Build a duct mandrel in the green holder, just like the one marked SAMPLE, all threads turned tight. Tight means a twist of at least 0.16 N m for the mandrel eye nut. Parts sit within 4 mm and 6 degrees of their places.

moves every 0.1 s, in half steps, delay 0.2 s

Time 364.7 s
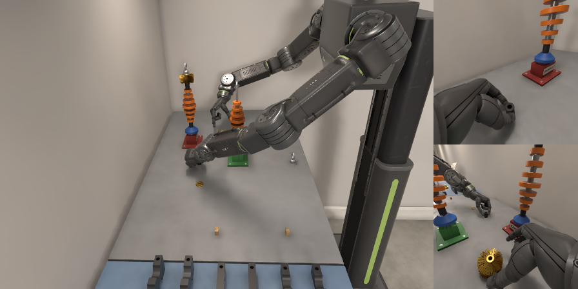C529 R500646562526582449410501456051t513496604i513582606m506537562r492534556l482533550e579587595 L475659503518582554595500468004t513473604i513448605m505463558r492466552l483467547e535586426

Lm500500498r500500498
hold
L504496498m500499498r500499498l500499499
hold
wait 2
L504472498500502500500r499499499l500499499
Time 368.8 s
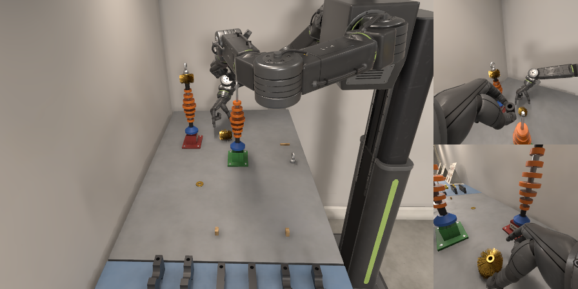C529 R500647562526582449410501456050t513496604i513582606m506537562r492534556l482533550e579587595 L508576505540582541572500430005t515473604i513448605m506462553r491464547l482465543e528546398

R512542475t500506501i500494501m500500499r500500499l501500499 L522510520
R509536484t500501500i500499500m500500501r501500500l501500500 L514512508
R508524489t500498500 L508512502
Rl500500501 L504510498
L504508498
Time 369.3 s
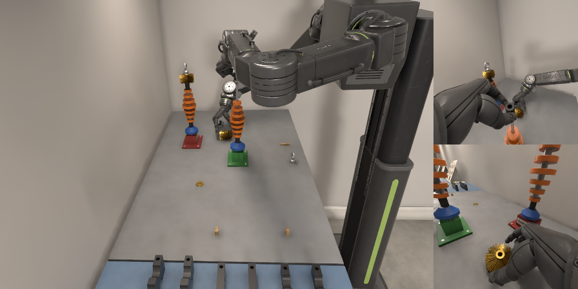C529 R502655556526582449410500456040t513503605i513576606m506537562r492534555l482533549e579591592 L513577510540582541572500430005t514473605i513448605m506462553r491464547l482465543e526547401

L502508499
L502506499
hold
hold
hold
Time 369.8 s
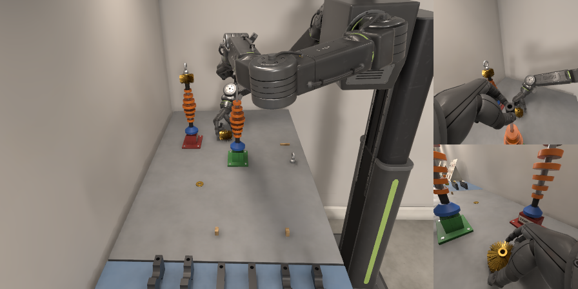C529 R503656556526582449410501456045t513500605i513579606m506537563r492534555l482533550e579592591 L513579510540582541572500430005t514473605i513448605m506462553r491464547l482465543e526548401

R502498499499502503500t500502500i500498500 L504524498
R500498500t500504500i500496500 L504550498
Ri500496500 L504574498e505534502
Rt500504500i500496500 L504582498
Rt500503500i500496500 L503574496
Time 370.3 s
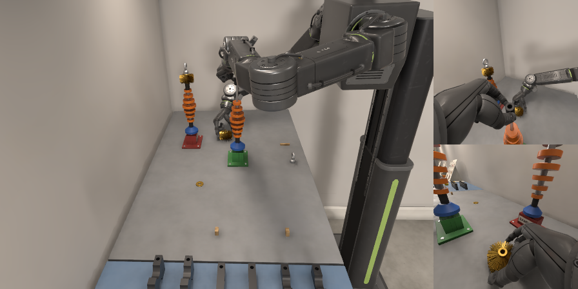C529 R503656556525582448410500456044t513501605i513577606m506537563r492534555l482533550e580592591 L513581510540582541572500430005t514473605i513448605m506462553r491464547l482465543e527550401

Rt500503500i500496500 L503558496
Rt500503500i500496500 L504536498
Rt500498500i500496500
Rt500502500i500497500m500500499 L502506499
Rt500507500i500493500m500500498r499500498l500500498
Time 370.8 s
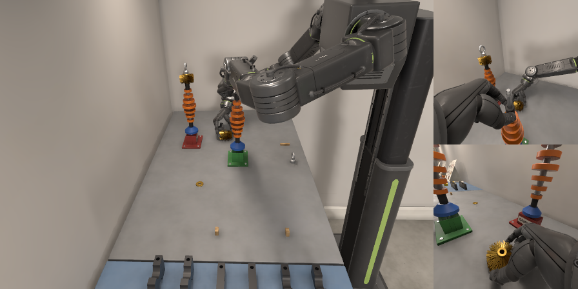C529 R502656556525582448410499456036t513506605i513571606m506537563r492534555l482533550e580592591 L513596510540582541572500430005t514473605i513448605m506462553r491464547l482465543e528556401

Rt501514499i501490499m500500497
Rr500500497l501500498
Rt500514499i501488499m500500497l501500498
Ri501487499r500500498
Rt500512499m500500497r500500498l500500498
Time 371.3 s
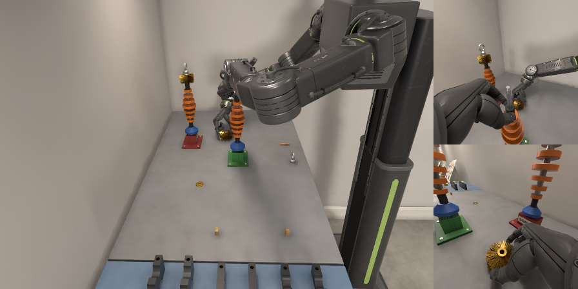C529 R502656556525582448410499456034t513507605i513570605m506537560r492534553l482533548e580592591 L513597510540582541572500430005t514473605i513448605m506462553r491464547l482465543e528557402

Rr500500498l500500498
R502494499 Lt500492497i501509497
R502474499m500500498r500500498l500500498e500486516 Lt500497499i500503499
R501446497 Lt500501500i500499500
R501414493 L501500497t500501500i500498500
R502388487m500500498r500501499l500501499 L498498492t500502500i500498500
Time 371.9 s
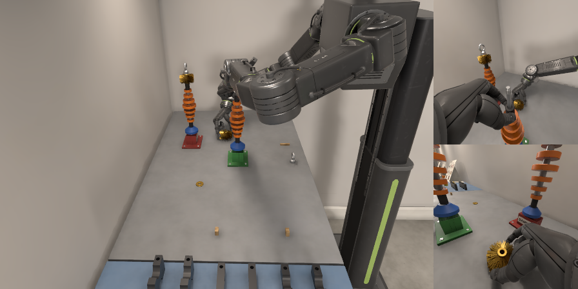C529 R502656556525582448410499456034t513507604i513569605m506537556r492533550l482533545e580591591 L513597510540582541572500430006t513474604i513448605m506462553r491464547l482465543e528557402

R504370477 L482496476t500502500i500498500
R503360469 L463496457t500505500i500495500m500500501r500501501l500501501
R501358461 L441504434496498502500t500510500i500490500m500499503r500501504
R501356456t501513499m500501499r499501499l500501499 L426520420492496507500t500510500i500491500m500502506r500501503l500501504
R502356453499498498500e485446527 L424548416486494512500m500501506r500501506
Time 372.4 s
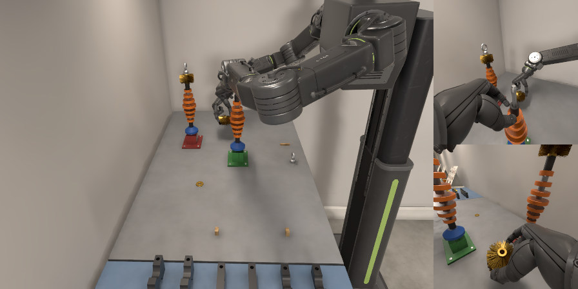C529 R502634553524582449410499457034t512507604i513569605m506537553r492534548l482534543e583582601 L510597507540582541572500430011t513477605i513444605m506462553r491464547l482465543e529556400

R502356453 L429574420478492519500m500501506l501502503
R503356455 L437594427473490522500l501501503e507508492
R503356455 L442606431469488526500r500500502
R504358452 L444610435467488527500
R507362446 L445612437465488528500l500500501
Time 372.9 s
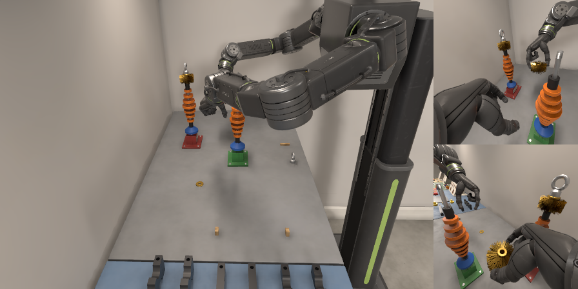C529 R502606545525582449410500456034t513507604i513569605m506538552r491535547l482535543e581571606 L496607491531589534575499433025t513487605i513435605m506463562r491466554l482468548e532556394

R514374433 L446612438465488528500l500500501
R522392424 L448614439465488528500
R529422420 L454616445469488526500
R532450425 L461614453474490523500
R524474448 L473604467480492518500e506554536
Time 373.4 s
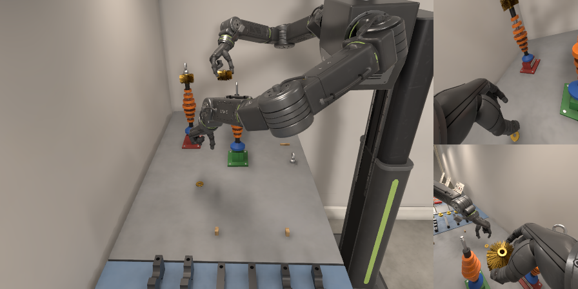C529 R504580533525582449410500456034t513507604i513569605m506538552r491535547l482535543e573566606 L483630478513598514580498440025t513487605i513435605m506463562r491466556l482467550e532562396

L484588479487494514500e504542532
R508494489 L494558489e502530524
hold
Rt502512499r500501499 L502510499
hold
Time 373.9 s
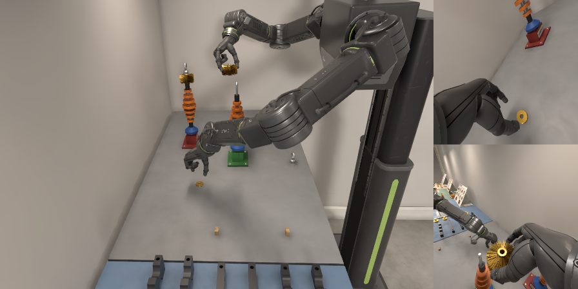C529 R507574524525582449410500456034t513507604i513569605m506538552r491535547l482535543e569565604 L477650471501600501583500444025t513487605i513435605m506463562r491466556l482467550e534572402

hold
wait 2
Li500499500
Lt499502501i499496501
Lt499509501i499488501
Lt500517500i500482500
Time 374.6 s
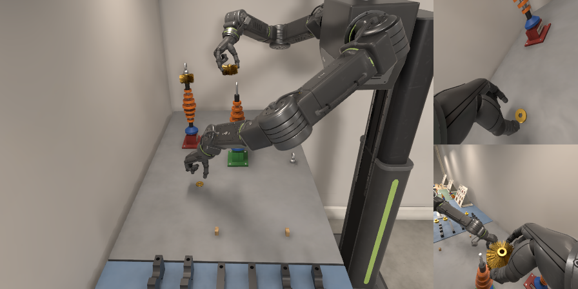C529 R508573523525582448410500456034t514507604i513569605m506538552r491536547l482535542e569565604 L477651471500600501583500445025t513487605i513435605m506463562r491466556l482467550e534573402

Lt500520498i500481498
Li501488497
Lt500508498
hold
hold
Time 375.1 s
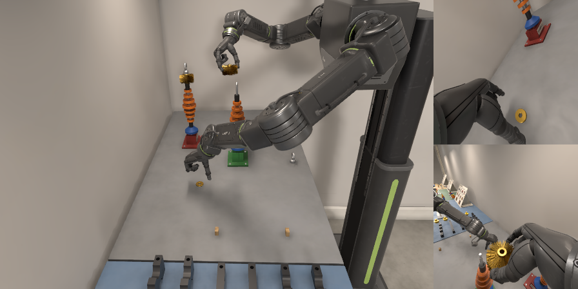C529 R508573523525582448410500456034t514507604i513569605m506538552r491536547l482535542e569565604 L477651471500600501583500445057t513508604i512414605m506463562r491466556l482467550e534573402

R512498473 Lt500498501i500503501
R523498446 Lt500492501i500508496
R531502428 Lt500490498i499511491
R531506428 L502500499t500489494i500510488
R524510448t499513499 Li500509489
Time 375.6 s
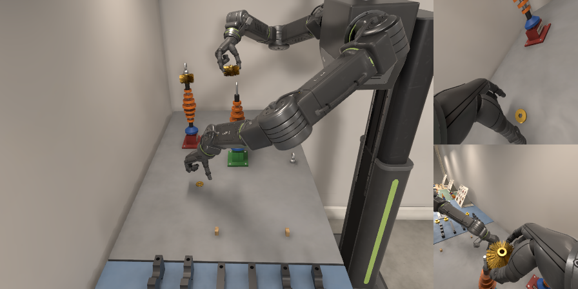C529 R509573519525582449410500456034t514507604i513569605m506538552r491536547l482535542e567566603 L477651471500600501583500445052t512507604i513422605m506463562r491466556l482467550e534573402

R516510471 Li500503494
R508510489 Li500503497
R505510497 Lt499504490i500503499
R504510498 Lt499499488
R504510498t502512500 L502498499t500492491i500502500
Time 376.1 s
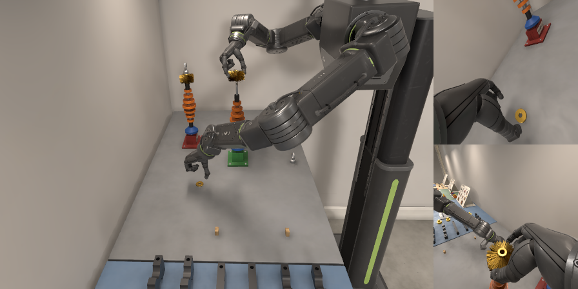C529 R513576511525582449410500456034t512507604i513569605m506538552r491536547l482535542e564569600 L477652471500600501583500445034t513494601i513432591m506463562r491466556l482467550e534573402

Lt500498500i500503500
Lt500501499i500500501
Lt500497498i500499500
Lt500498497i500499500
Lt500496498
Li500501500
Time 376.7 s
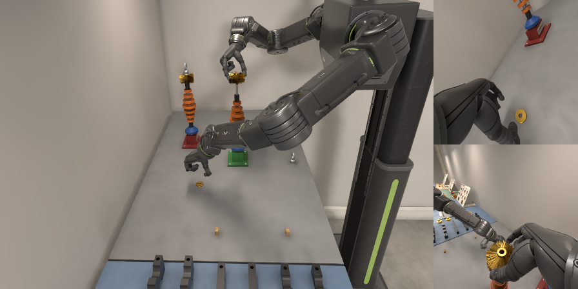C529 R513577511525582448410500456034t513507605i513569605m506538552r491536547l482535542e565570600 L477651471500600501583500445028t513489592i513435591m506463562r491466556l482467550e534573402

R502502499 Li499500500
R502526499 Li500499500
R503550501 Li500499500
R503560501
R503556501
R503538501
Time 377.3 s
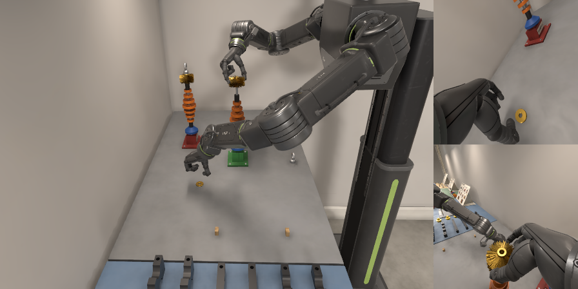C529 R513581511525582449410500456034t513507605i513569605m506538552r491536547l482535542e566571600 L477651471500600501583500445025t513487591i513434591m506463562r491466556l482467550e534573402

hold
hold
R504502498
hold
Rt500513499
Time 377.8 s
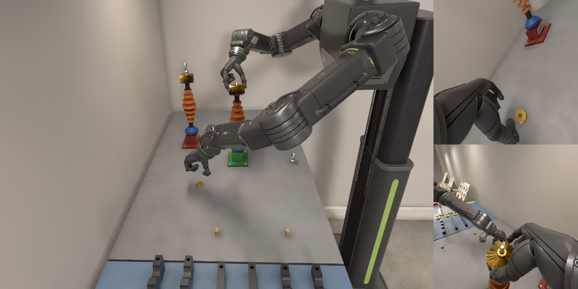C529 R513588511525582448410500456034t513507605i513569605m506538552r491536547l482535542e569574600 L477651471500600501583500445025t513487591i513434591m506463562r491466556l482467550e534573402

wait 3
R502500499
hold
hold
L502516499498500501500
L504534498
L504548500
L504552500
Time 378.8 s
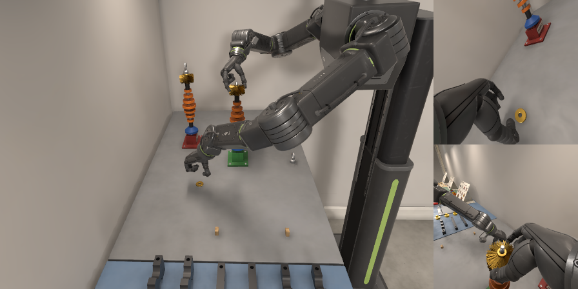C529 R513588511525582448410500456034t513507605i513569605m506538552r491536547l482535542e569574600 L477653471500600500583500445025t513487591i513434591m506463562r491466556l482467550e534573403

L503546501
L503538501
L502524499
hold
hold
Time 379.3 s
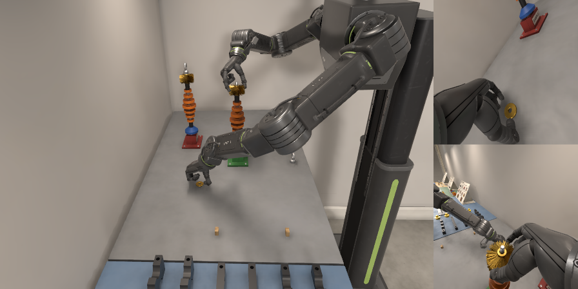C529 R513588511525582448410500456034t513507605i513569605m506538552r491536547l482535542e569574600 L477662471500600500583500445025t513487591i513434591m506463562r491466556l482467550e535578407

hold
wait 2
L503502501
L503504501
L502504499
L502504499
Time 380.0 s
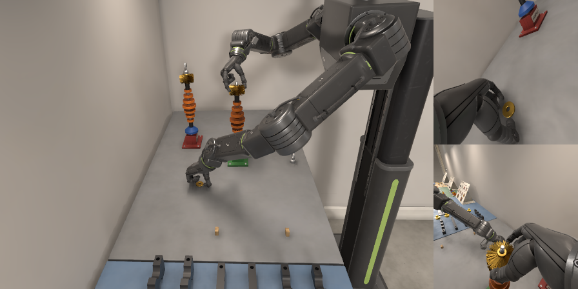C529 R513588511525582448410500456034t513507605i513569605m506538552r491536547l482535542e569574600 L477663471500600500583500445025t513487591i513434591m506463562r491466556l482467550e535579407

L502504499
L503504501
L502504499
L502506499
L502498499i500500501
hold
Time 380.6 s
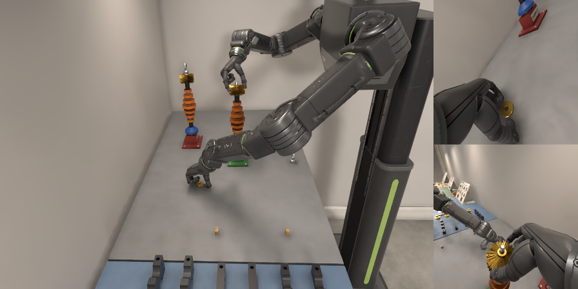C529 R513588511525582448410500456034t513507605i513569605m506538552r491536547l482535542e569574600 L477664471500600500583500445025t513487590i513435591m506463562r491466556l482467550e535580408

Lt501500500
R502498499
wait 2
Li500501500
Lt500496500i500505500
L504500498500502500500
Li501505500
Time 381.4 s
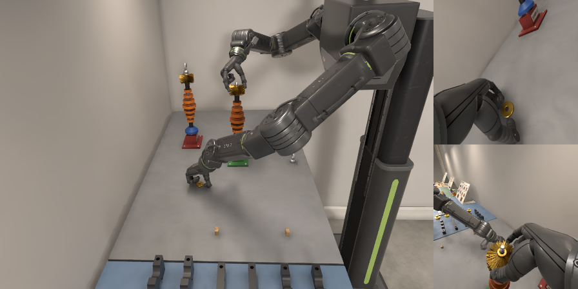C529 R513588511525582448410500456034t513507605i513569605m506538552r491536547l482535542e569574600 L477664471500600500583500445025t514487590i513435592m506463562r491466556l482467550e535580408

Lt500498500i501505500
Lt500498500i500505500
Lt500498500i500505500
Lt500496500i500505500
Lt501496500i501505500
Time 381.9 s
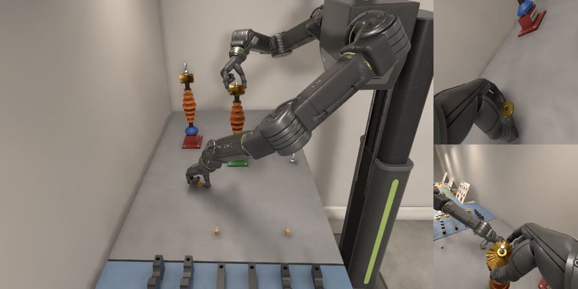C529 R513588511525582448410500456034t513507605i513569605m506538552r491536547l482535542e569574600 L477664471500600500583500444016t514482590i514443591m506463562r491466556l482467550e535580408

Lt500500499i500501500
Lt501497499i501503498m500500499r500500498l500500499
Lt500497499i500504498m500500497l501500498
Lt500496499i501505498r500500497
Ri500488499 Lm500500497l501500498
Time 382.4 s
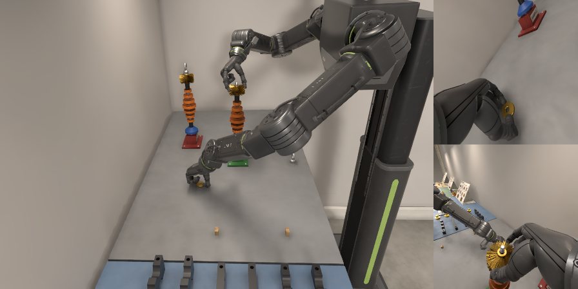C529 R513588511525582448410500456034t513507605i513569605m506538552r491536547l482535542e569574600 L477664471500600500583500444013t514480590i515445592m506463562r491466555l482467550e535579408

R502500499t500506500i500494500 L501496502m500500497r500500498l500500498
Rt500499500i501500500 L501490502r500500498l500500498
Ri501501500 L503478501
R501498502t500498500i500502500 L502464499m500500497r500500498l500499498
R496496514t500498500i500502500 L505440502
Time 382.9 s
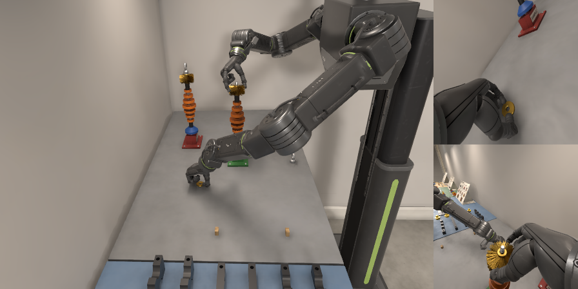C529 R513588511525582448410500456035t513506605i513570606m506538552r491536547l482535542e569574600 L477664471500600500583500444012t514479591i515445592m506463557r492466552l482467546e535579408

R488494532t500497500i500503500 L509414504500502500500
R475492555t500494500i500508500m500499504r500500501l500499501 L517390514499504498500t500497499i501506498r500499499l500499499
R466490576t500496500m500500505r500498505l500498504 L524376523499506498500e483434466
R463492591i499504500m500500505r500499504l500499503 L532370533499508498500
R467498598t500499500m500500505r500499506l501499505 L537370539500508500500
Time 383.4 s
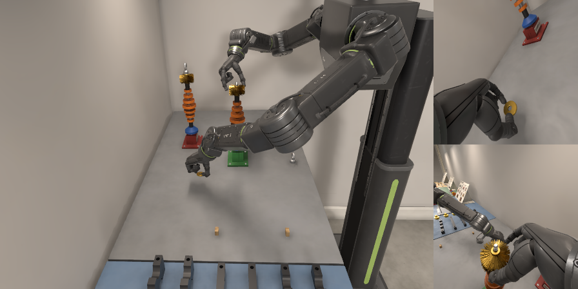C529 R511588514525582449410500456040t513503605i513574606m506538553r491536547l482535542e570572602 L478653471500600500583500444012t514478591i515445592m506463554r492466550l482466544e534574402

R473502592m500499504 L541372541502508499500r500499499
R481506577m500499504r500499504l501500503 L544372542501510497500
R489504554r500500502 L544372542499510498500
Rr500500501l500500501 L544372542499510498500e478438505
L543372545499510498500e476434511
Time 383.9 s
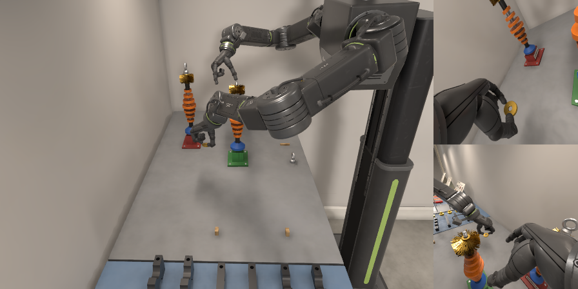C529 R504587533525582448410500456047t513499605i512579606m506537561r492534554l482533549e575567606 L484626479500600500579500439012t514479591i515446592m506463554r492465548l482466544e532562398

L543372545499510498500
L546372546500508500500
R502500499 L549374548502508499500
L556386556501508497500
L564404563
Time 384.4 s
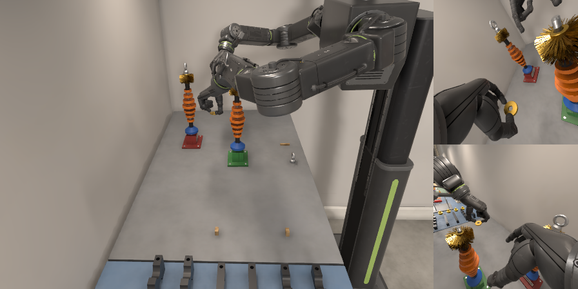C529 R503588537525582448410500456047t513499605i512579606m506536562r492534555l482533550e576567607 L492600488500600500575500434012t514479591i515446592m506463554r492465548l482466544e527550399

L565430565499506498500e473450556
R502498499 L562456559e478450555
L547476545e484456545
L530488525
hold
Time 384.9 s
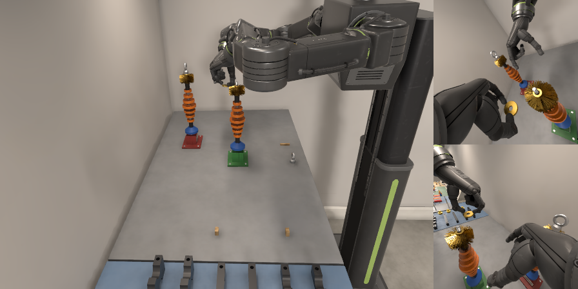C529 R503588537525582448410500456047t513499605i512579606m506536562r492534555l482533550e576567607 L503583499500600500573500431012t514479591i515446592m506463554r492465548l482466544e523540408

L507498501t499498498i500504498m500500501
Lr500500501l500500501
Lm500500502r500500502l500500502
hold
L509498504502500499500
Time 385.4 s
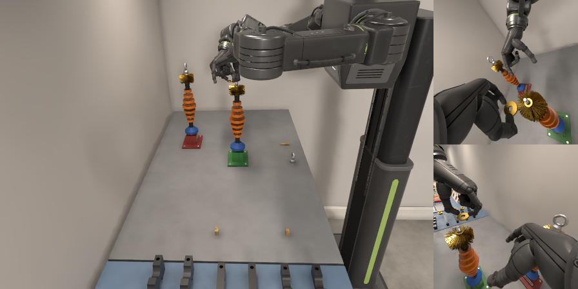C529 R503588537525582448410500456047t513499605i512579606m506536562r492534555l482533550e576566607 L507581504501600500572499431012t514479591i514446592m506463555r492465548l482466544e521537412

L519496514507500496500
L527496524508500493500
L531500527510500492500
L526504522508500493500
L517508514
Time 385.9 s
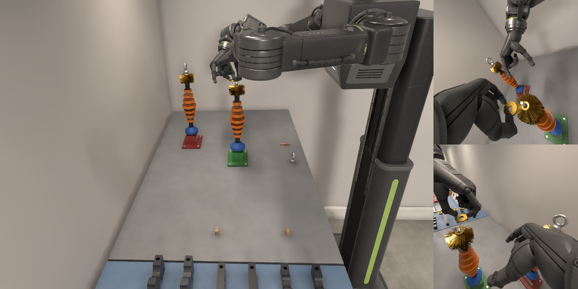C529 R503588537525582448410500456047t513499605i512579606m506536562r492534555l482533550e576566607 L509581506502600502572500431012t514478591i514445592m506463556r492465550l482466546e521537413

L509510504
L504510500
L504510498
L501508497
L501506497
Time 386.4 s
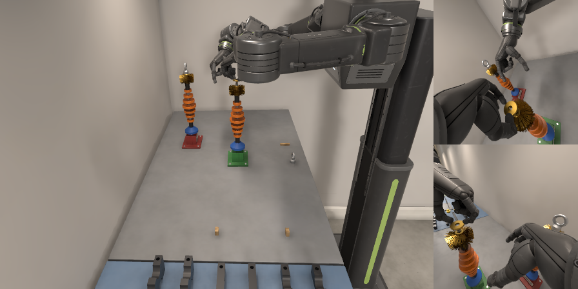C529 R503588537525582448410500456047t513499605i512579606m506536562r492534555l482533550e576566607 L512582509505600505572500431012t514478591i514445592m506463556r492465550l482466546e520539415

L503504496
hold
hold
hold
hold
